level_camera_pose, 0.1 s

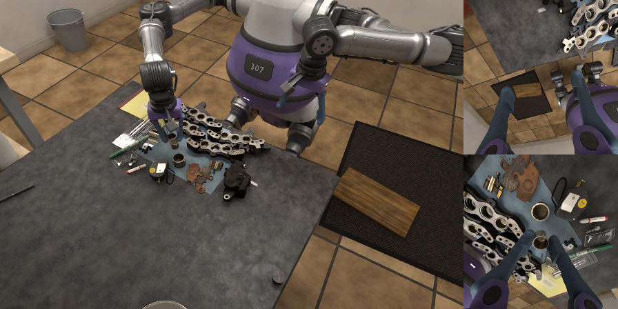R -164 651 618, 4 100 1, -99 4 -11, 25. L 192 541 611, 0 100 0, -84 0 54, 100. Camera 740, 1 76 65, 100 -2 0
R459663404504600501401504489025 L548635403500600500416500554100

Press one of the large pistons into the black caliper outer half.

R472663406510599503404510476015
